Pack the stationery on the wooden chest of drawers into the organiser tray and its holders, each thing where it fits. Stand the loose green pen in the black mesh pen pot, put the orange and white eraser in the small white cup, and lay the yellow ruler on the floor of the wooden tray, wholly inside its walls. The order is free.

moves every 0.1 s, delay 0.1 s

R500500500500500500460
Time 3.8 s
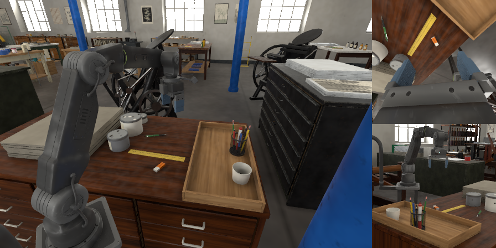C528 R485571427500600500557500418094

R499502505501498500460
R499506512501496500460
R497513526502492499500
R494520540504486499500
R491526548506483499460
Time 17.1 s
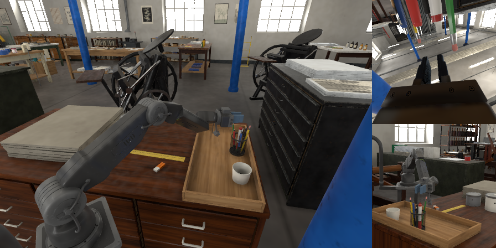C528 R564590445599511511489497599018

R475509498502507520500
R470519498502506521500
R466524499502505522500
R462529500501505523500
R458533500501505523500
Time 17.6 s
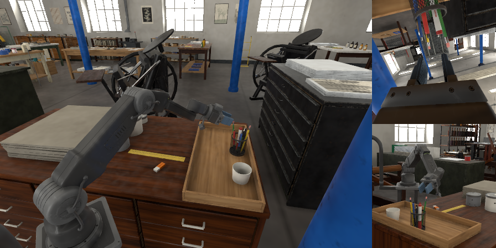C528 R549597444589546502502492600042

R453535499502504524500
R450536499502503524500
R448535499501503523500
R446535499501503523500
R445534498501503523500
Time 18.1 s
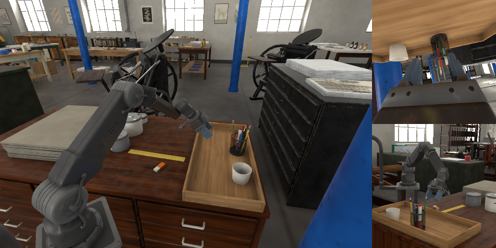C528 R520618443558581498512493599058

R444532497501503522500
R444529497501503521500
R443528496501503521500
R442527496501503520500
R443526496501503519500
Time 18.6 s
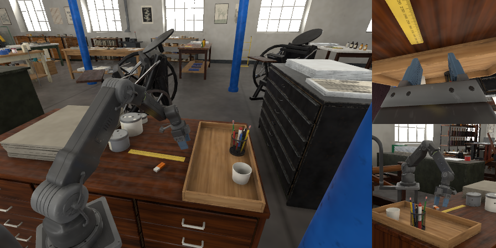C528 R493632442527596498518497598058

R448523496501503518500
R456519496501503515500
R469514497501503510500
R481510498501502506500
R492505499
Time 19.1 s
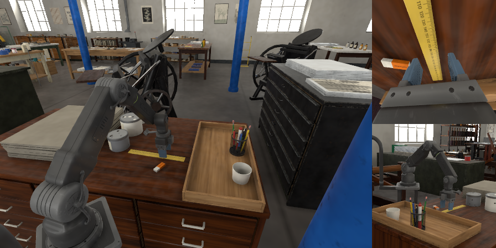C528 R470642440502600499524500597058

hold
R500500500500500501500
hold
hold
hold
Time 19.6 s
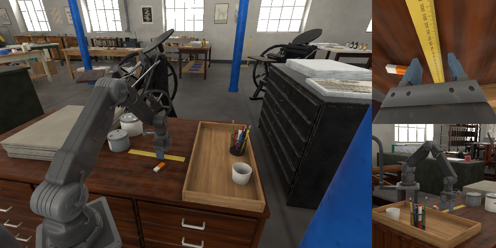C528 R469643440500600500524500597058

R500502500
R501504500
R501506500
R501505500
R500505500
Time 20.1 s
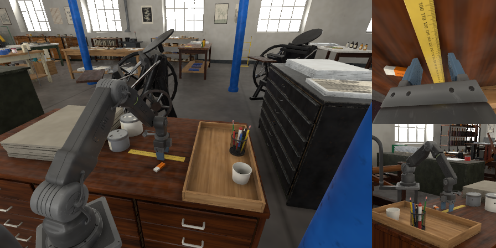C528 R469645440500600500524500597058

R500504500
R500504499
R500504499
R500500500
hold
hold
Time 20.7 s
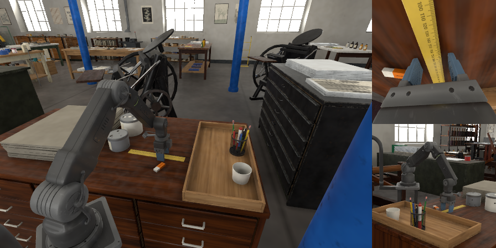C528 R469646440500600500524500597058

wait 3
R500500499500500500460
R500500499500500500460
R500500500500500500460
hold
hold
R500500500500500500460
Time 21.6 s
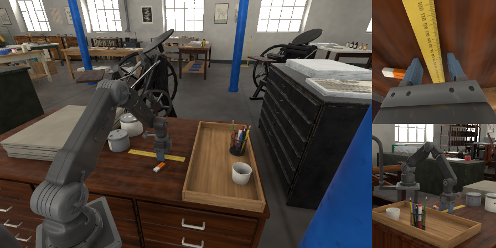C528 R469646440500600500524500597046

R500500500500500500460
R500500500500500500466
hold
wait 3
R500495500
R501488500
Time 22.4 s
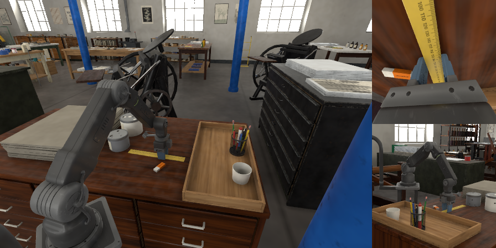C528 R469645440500600500524500597033

R502473500500501500500
R506461499500504500500
R514459496500511500500
R524465493500519500500
R531475491500525500500
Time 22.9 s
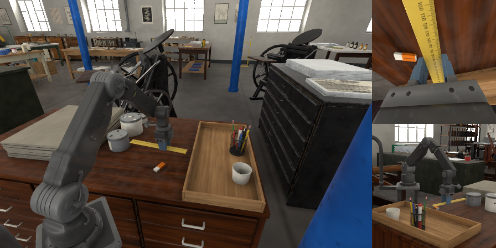C528 R477626438500600500543500590033

R535483488500529500500
R537489486500530500500
R537492485500530500500
R536495484500530500500
R536496482500530499500
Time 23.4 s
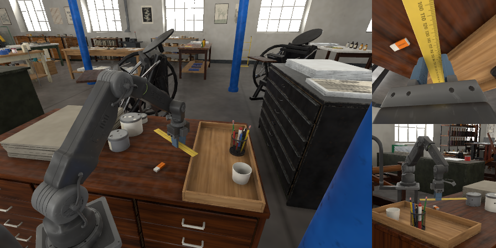C528 R494622431500600500581500558033

R536498480500530499500
R535500480500531500500
R534504479500531500500
R533508478500529500500
R529517479500526500500
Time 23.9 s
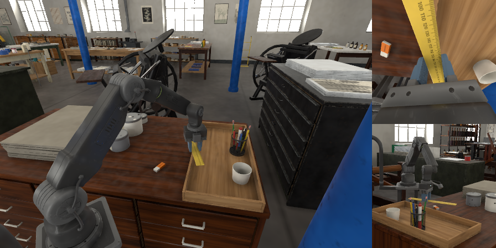C528 R513623420500600500600500506033

R523527482500522500500
R515535488500514500500
R507538494500507500500
R502531498
R501521499
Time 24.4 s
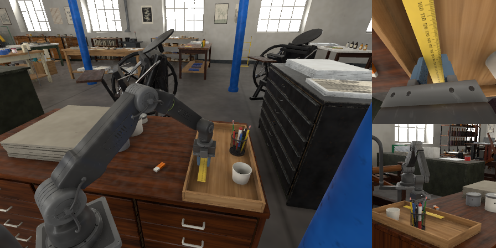C528 R520639414500600500598500483033

R500512500
R500507500
R500503500
hold
hold
